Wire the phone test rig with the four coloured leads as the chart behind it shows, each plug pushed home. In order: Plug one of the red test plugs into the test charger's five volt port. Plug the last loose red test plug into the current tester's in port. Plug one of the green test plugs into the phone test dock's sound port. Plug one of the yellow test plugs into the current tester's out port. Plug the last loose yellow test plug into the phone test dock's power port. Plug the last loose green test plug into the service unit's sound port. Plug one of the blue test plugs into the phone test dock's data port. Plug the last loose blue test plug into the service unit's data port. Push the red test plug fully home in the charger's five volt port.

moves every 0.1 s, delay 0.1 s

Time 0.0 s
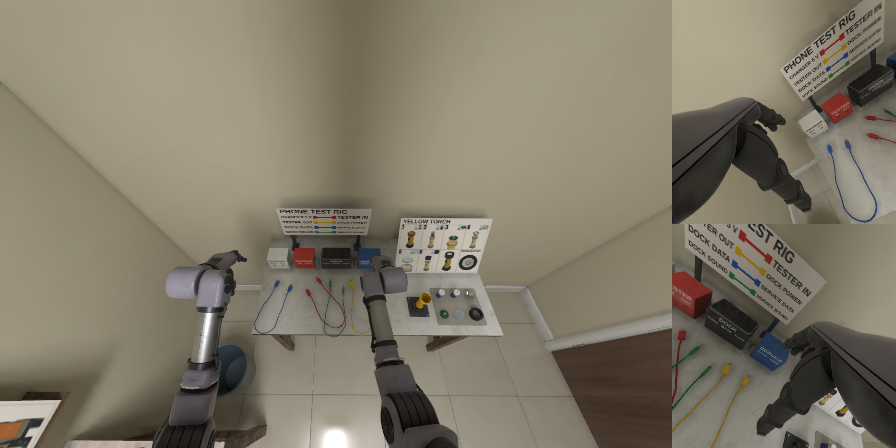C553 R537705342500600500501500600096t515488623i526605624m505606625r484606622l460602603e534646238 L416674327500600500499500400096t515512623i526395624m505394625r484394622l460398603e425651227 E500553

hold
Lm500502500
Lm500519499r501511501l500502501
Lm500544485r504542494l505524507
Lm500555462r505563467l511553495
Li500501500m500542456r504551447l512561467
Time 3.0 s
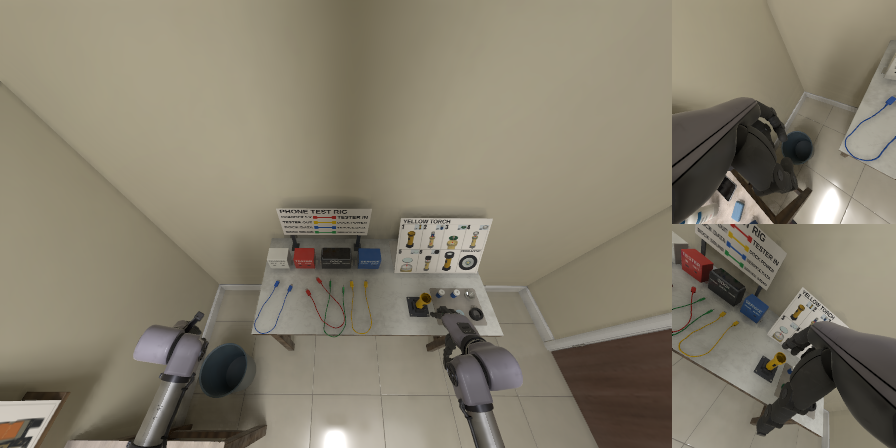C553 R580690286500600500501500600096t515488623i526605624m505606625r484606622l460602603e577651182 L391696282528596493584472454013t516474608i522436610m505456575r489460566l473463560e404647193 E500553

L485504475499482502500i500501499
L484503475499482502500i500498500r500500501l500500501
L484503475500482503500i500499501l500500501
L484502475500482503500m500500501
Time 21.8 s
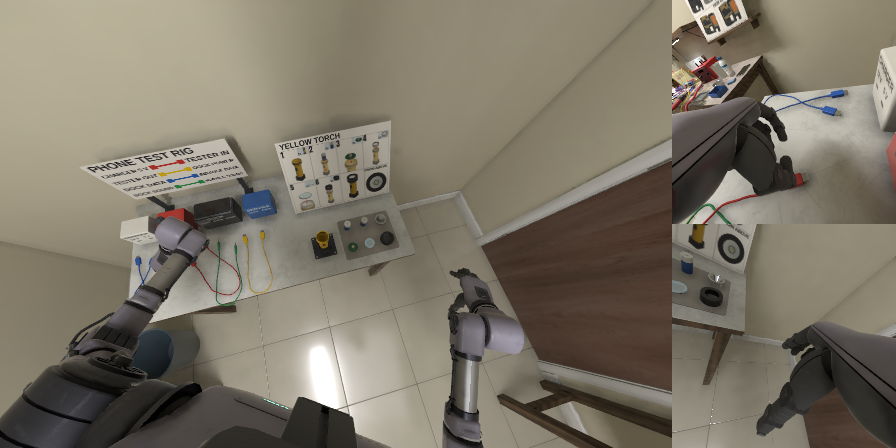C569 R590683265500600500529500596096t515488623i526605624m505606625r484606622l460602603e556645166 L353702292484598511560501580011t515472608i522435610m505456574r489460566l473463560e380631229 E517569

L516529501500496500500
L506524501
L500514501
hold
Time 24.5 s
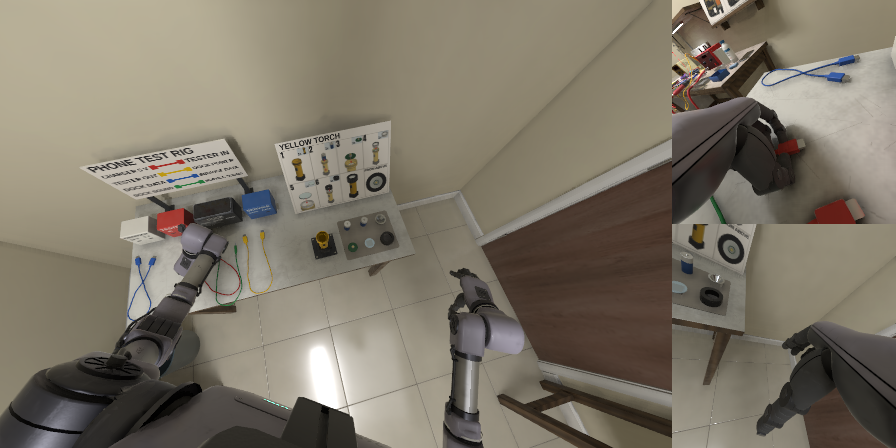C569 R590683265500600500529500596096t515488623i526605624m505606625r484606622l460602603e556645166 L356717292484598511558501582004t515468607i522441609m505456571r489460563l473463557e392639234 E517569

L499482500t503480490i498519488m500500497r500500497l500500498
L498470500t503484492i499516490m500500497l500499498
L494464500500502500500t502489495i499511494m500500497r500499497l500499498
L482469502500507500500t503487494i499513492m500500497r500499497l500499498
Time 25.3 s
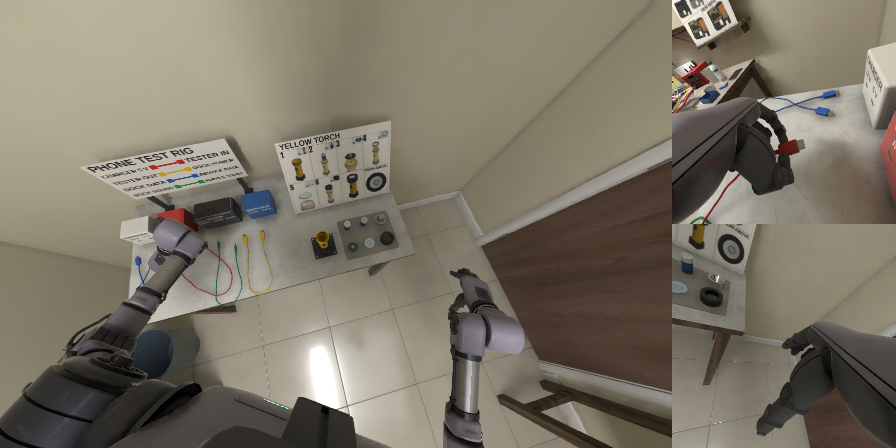C569 R590683265500600500529500596096t515488623i526605624m505606625r484606622l460602603e557645166 L344701293486598513570500571004t514467608i522441610m505456563r488458556l472461552e374626228 E517569

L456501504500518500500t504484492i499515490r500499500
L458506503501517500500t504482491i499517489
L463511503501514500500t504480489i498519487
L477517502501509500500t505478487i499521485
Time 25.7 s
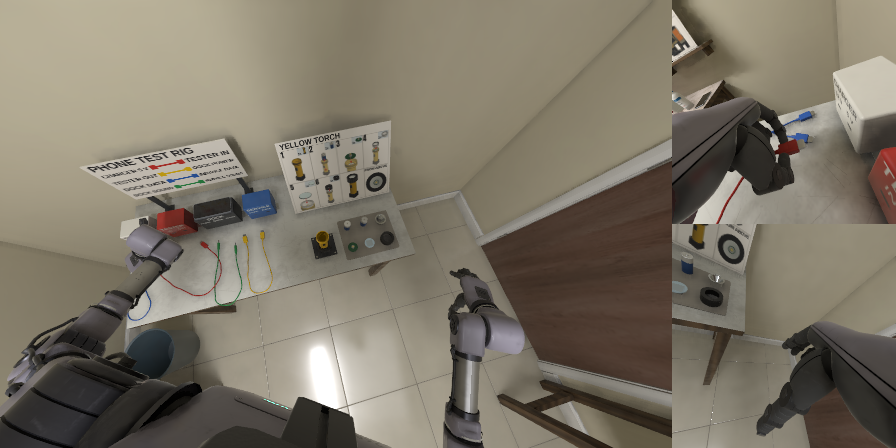C569 R590683265500600500529500596096t515488623i526605624m505606625r484606622l460602603e557645166 L326702295490598516586500551004t514467608i522441610m505455562r488457556l472460551e367618227 E517569

L491520501
L500515500
hold
Lt505480489i499520487
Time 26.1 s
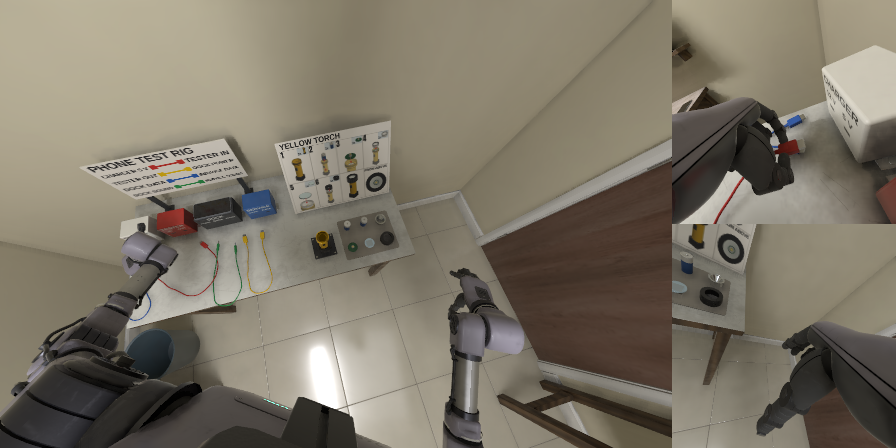C569 R590683265500600500529500596096t515488623i526605624m505606625r484606622l460602603e556645166 L320709295492598518590499544004t514467608i522441610m505455562r488457556l472460551e371623229 E517569

Lt504484492i499516490r500499499l500499499
Lt503489495i499511494m500499499
Lt503491495i499510494
L500500500500501500500
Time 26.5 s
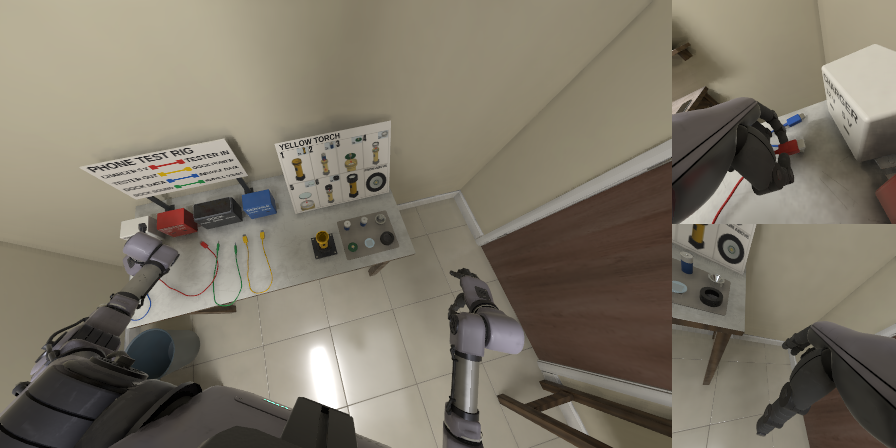C569 R590683265500600500529500596096t515488623i526605624m505606625r484606622l460602603e556645166 L320709295492598518590499544004t514467608i522441610m505455562r488456555l472459550e371623229 E517569

Lm500500501r500501500l500500501
hold
hold
L498499508499500501500
L496499516498500501500
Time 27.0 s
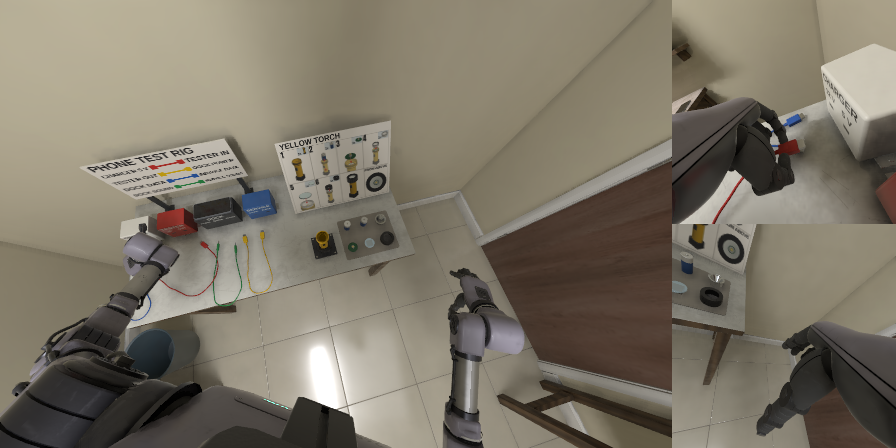C569 R590683265500600500529500596096t515488623i526605624m505606625r484606622l460602603e556645166 L320709295492598518590499544005t515468608i522442609m505454562r488457555l472459551e371623229 E517569

R500500501 L495499522498500501500
L495500521498500501500
L496500517t503489495i499511494m500501500r500500501
L498500511t503486494i499513492
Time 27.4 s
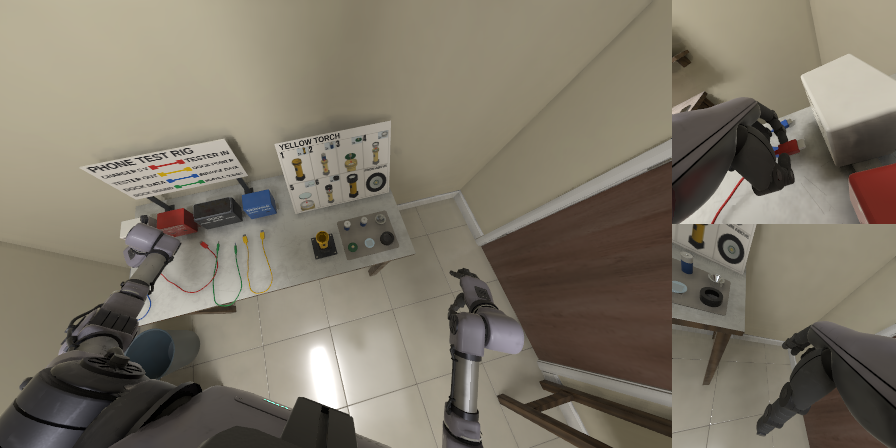C569 R590683265500600500529500596096t515488623i526605624m505606625r484606622l460602603e556645166 L318708303491598515590502543005t515468608i522442609m505454562r488457555l472459551e376626238 E517569

L499500505t503487495i499512493
Lt503490496i499510495
hold
hold
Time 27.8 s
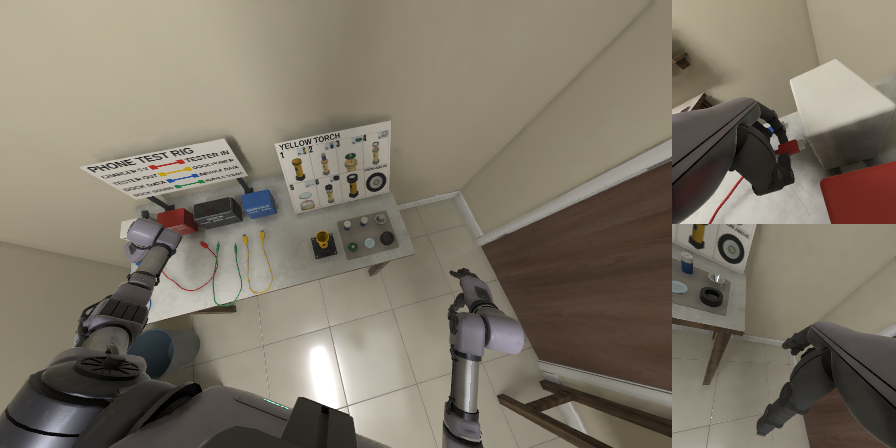C569 R590683265500600500529500596096t515488623i526605624m505606625r484606622l460602603e556645166 L317708306491598515590502543004t515468608i522442610m505455562r488457556l472459551e378627243 E517569

Li499510494
hold
hold
L499500503
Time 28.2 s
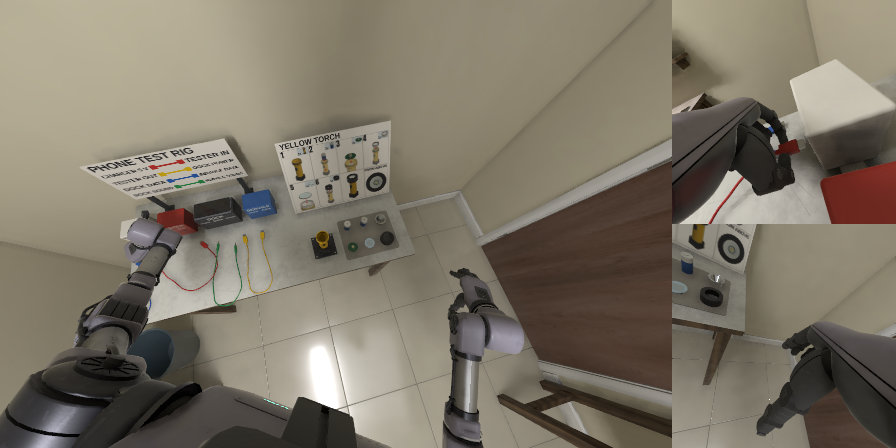C569 R590683265500600500529500596096t515488623i526605624m505606625r484606622l460602603e556645166 L317708306490598515590502543004t515468608i522442610m505455562r488457556l472459551e378627243 E517569

L498499506
L498499507
L498500506
L499500505
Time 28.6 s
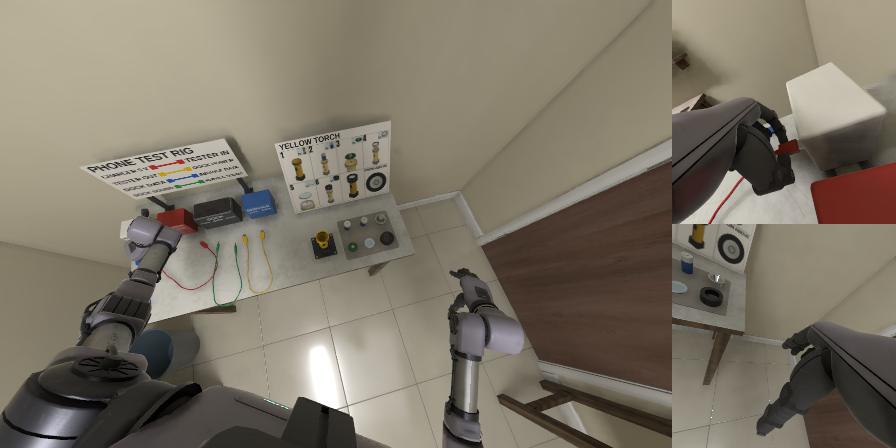C569 R590683265500600500529500596096t515488623i526605624m505606625r484606622l460602603e556645166 L317708308490598515590502543004t515468608i522442609m505455562r488457556l472459551e380627245 E517569

L500500504
L500499504
Lt503487494i499512493
Lt503485493i499514492
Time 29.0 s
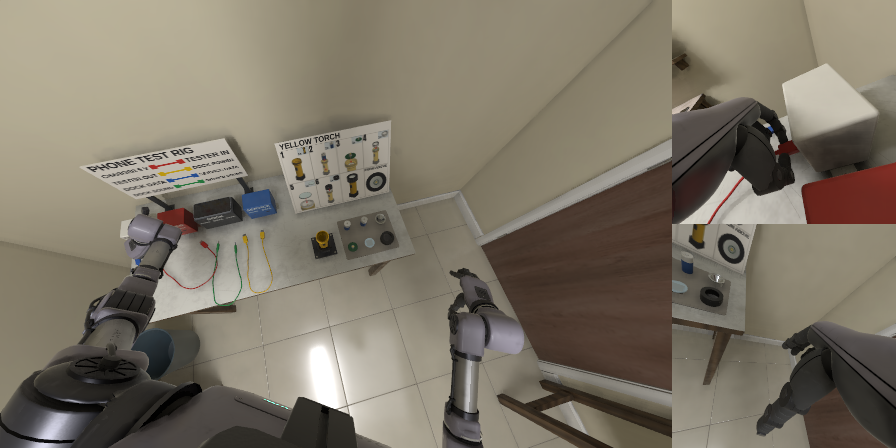C568 R597687267500600500530500595096t515488623i526605624m505606625r484606622l460602603e563649168 L324712312490598515590502543004t515468608i522442609m505455562r488457556l472459551e388631250 E517569

Lt504483491i499516490
Lt504481490i498518488
L500500502t505479488i499520486
Lt505478488
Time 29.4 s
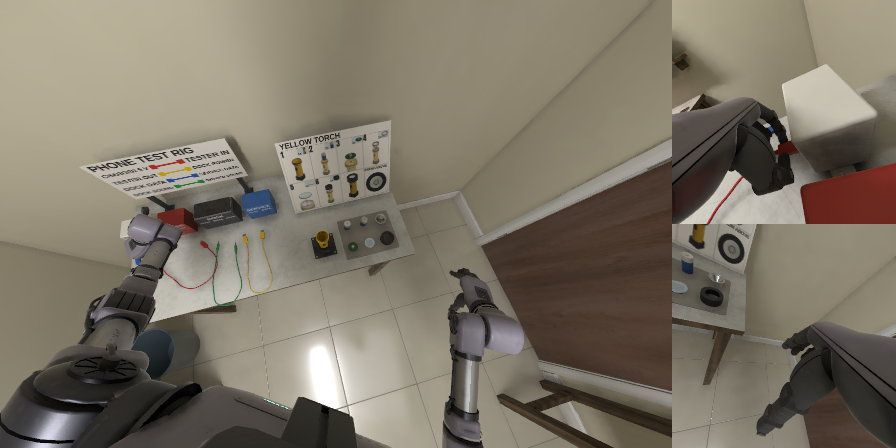C569 R596684263500600500529500596096t515488623i526605624m505606625r484606622l460602603e563645164 L322709306490598515590502544004t514467608i522442609m505455562r488457556l472459551e387628244 E517569

hold
hold
hold
hold
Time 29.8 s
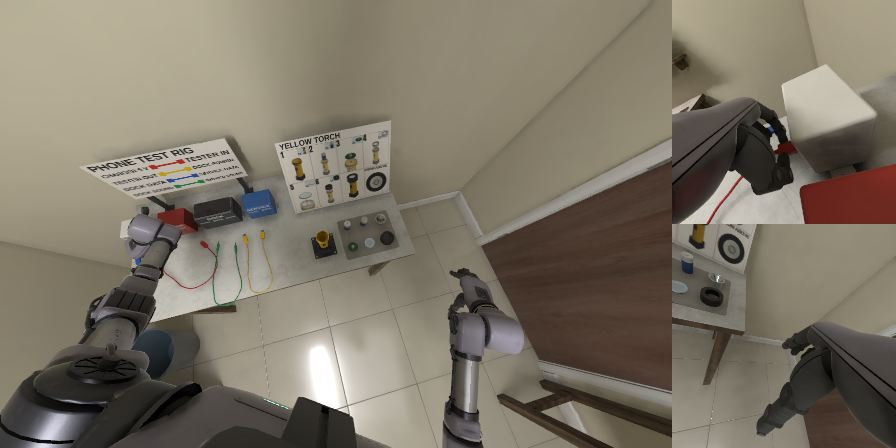C569 R590684265500600500529500596096t515488623i526605624m505606625r484606622l460602603e556645166 L316708309490598515590502544003t514467608i522442609m505455562r488457556l472459551e381628248 E517569

hold
hold
hold
L501499504
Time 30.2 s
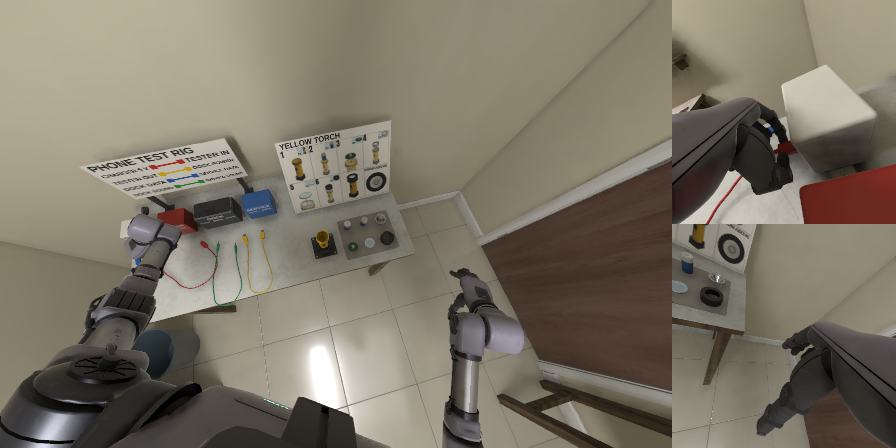C569 R596684263500600500529500596096t515488623i526605624m505606625r484606622l460602603e563645164 L322709306490598515590502544003t514466608i522442609m505455562r488457556l472459551e387628245 E517569

L501499507500499500500
L501498510500498500500
L501497513500498500500
L502497514500498500500
